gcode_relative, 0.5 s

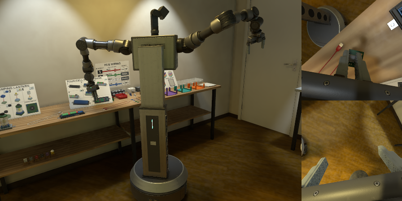R 103 -778 512, 41 -14 -90, 36 -88 30, 110. L 23 581 114, -16 -30 -94, 9 95 -31, 14. Base. Camera -1686 -364 623, 93 23 -28, 22 -97 -4

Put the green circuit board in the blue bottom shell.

T2 G91 G1 X-49.2 Y45.1 Z-2.1 A4.5 B9.3 C18.5 S0.5
